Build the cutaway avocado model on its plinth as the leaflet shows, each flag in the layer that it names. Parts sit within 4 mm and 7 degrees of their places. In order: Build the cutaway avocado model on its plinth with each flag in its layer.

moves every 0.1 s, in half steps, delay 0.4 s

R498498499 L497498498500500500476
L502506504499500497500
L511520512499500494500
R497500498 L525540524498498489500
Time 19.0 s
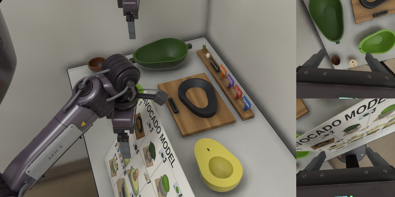C545 R480679394500600500495500400110e416656337 L479677514500600500495500400110e416568515

L539556536497492486500
L544566546499484487500e484644502
L541574549501476488500e499652487
L543572541501472491500e518628473
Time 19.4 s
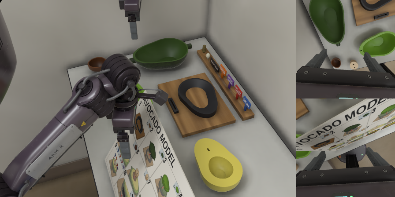C545 R480679394500600500495500400110e417656337 L483682517504600499495499400086e416573516

L539564536503470495500
L532548528504472498500
L521532519503478499500
L511516512503486499500
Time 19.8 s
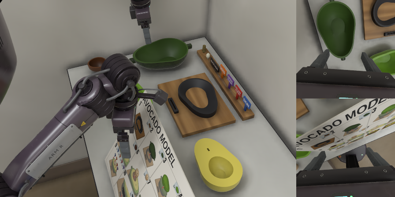C545 R479679394500600500495500400110e416656337 L493698528513599499512498401086e416603514

L504506505503492499500
L501500503503496499500
hold
hold
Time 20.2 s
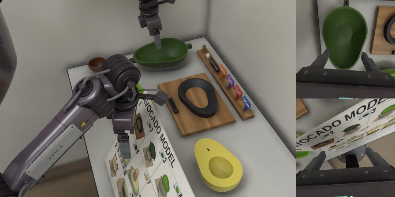C545 R480679394500600500495500400110e416656337 L498707532513599503528499404086e422613509

hold
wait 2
L495494497
L493494496
hold
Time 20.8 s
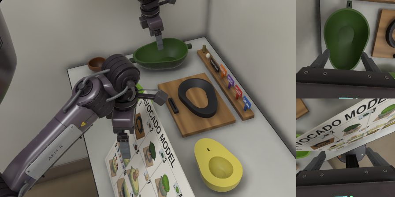C545 R480679394500600500495500400110e416656337 L498707533513599504530500405086e423613508

hold
hold
L499516497
L501536498
L498552499
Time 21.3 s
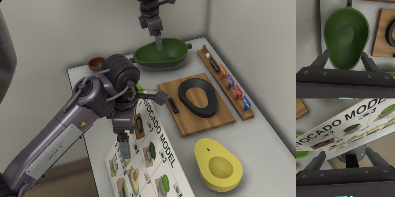C545 R479679394500600500495500400110e416656337 L498707533513599504530500405086e422613509

L498556499501498498500
L497546498
L497526498501500498524
L497512498
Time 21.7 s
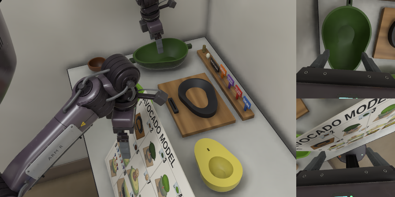C545 R480679394500600500495500400110e416656337 L498714533513599504530500405086e425617506

L497504498
L497500498500500500500
hold
hold
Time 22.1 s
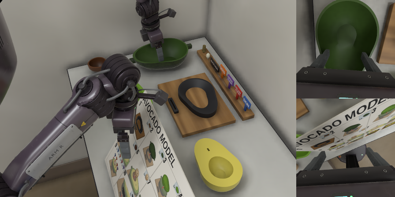C545 R480679394500600500495500400110e416656337 L498722533514599504530500405096e427620504

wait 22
L498482496
L502468497501498498500
L522460496511490491500
L547460488519480482500
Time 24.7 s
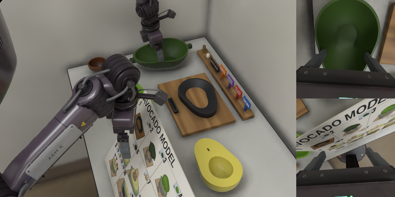C545 R480679394500600500495500400110e416656337 L498722533513599504530500405103e427621503

L571460477523470472500
L589460468525462466500
L591462458522456464500
L587464453516452462500
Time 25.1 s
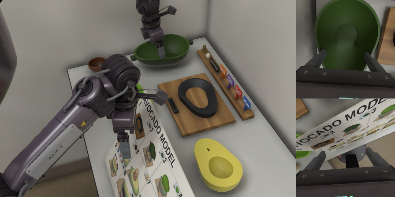C545 R480679394500600500495500400110e416656337 L502716532518598511536504407103e423618506

L581468444507450464500
L575472435501448467500
L566476424491448470500
L553482418483446474500
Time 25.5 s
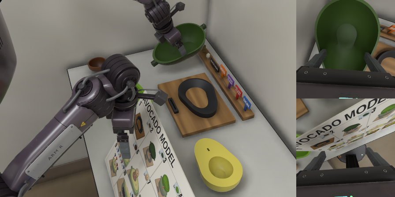C545 R480679394500600500495500400110e416656337 L524708524535586537567504426103e424625502

L539490413477446484500
L524496410471448493500
L511502409467452499500
L498508410462454506500
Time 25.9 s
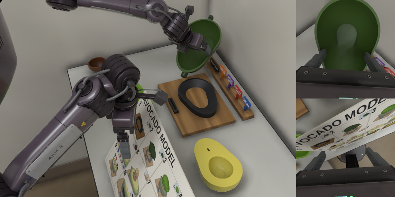C545 R480679394500600500495500400110e416656337 L537703510537580547588486455103e433635489

L486512413461456515500
L477516419464462522500
L476518436469472520500
L478518454477480516500
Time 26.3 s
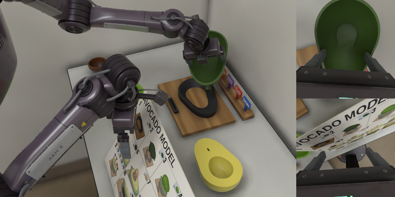C545 R480679394500600500495500400110e416656337 L542704491522590539597478497103e442642471

L486512474489490509500
L492508487495496504500
hold
L497498498500500500500
